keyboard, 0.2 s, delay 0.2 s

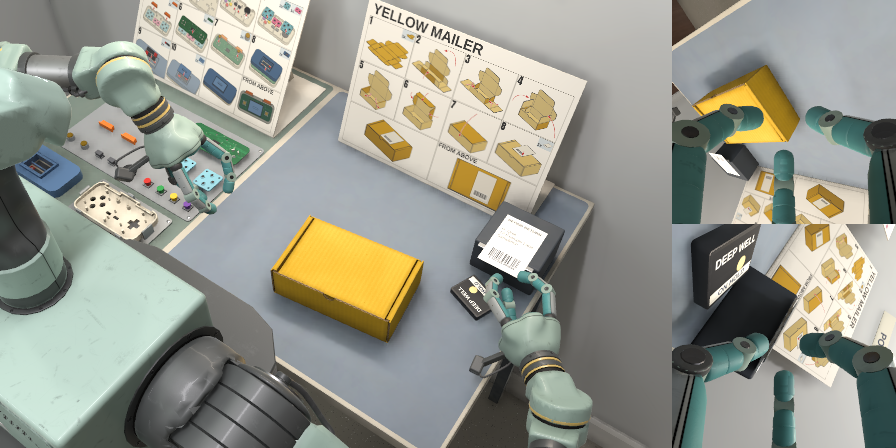R 278 930 627, -10 14 99, -2 -99 14, 30, tips 0 -23 147, 20 12 146, -20 12 146. L -204 850 749, 45 87 -23, -77 50 40, 39, tips 0 28 146, 24 -14 147, -24 -14 147. Base. Camera 1015, 0 78 63, 100 0 0

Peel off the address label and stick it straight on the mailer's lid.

R> a2 f1 w19
